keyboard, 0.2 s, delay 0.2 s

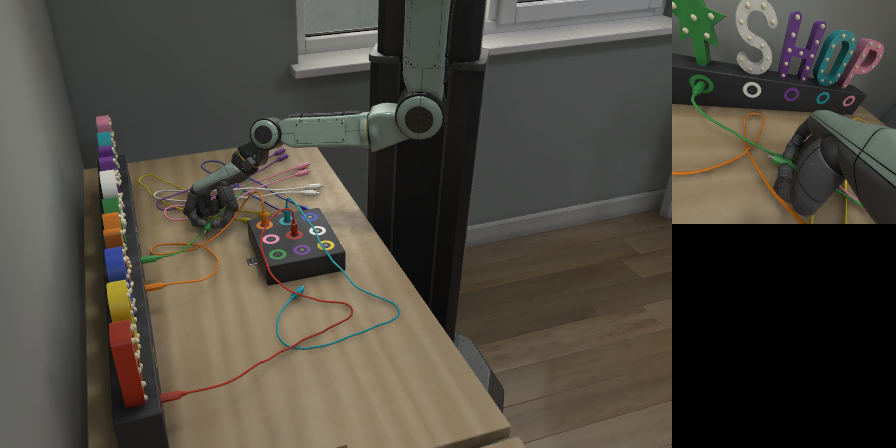R -294 834 1297, -7 94 -33, -98 0 22, 0, tips 22 46 127, 24 71 129, 8 52 78, -13 49 70. Base. Camera 840, 0 53 85, 100 1 0

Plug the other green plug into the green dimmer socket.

> d1 r16 s6 middle 0 1 0 ring 0 2 0
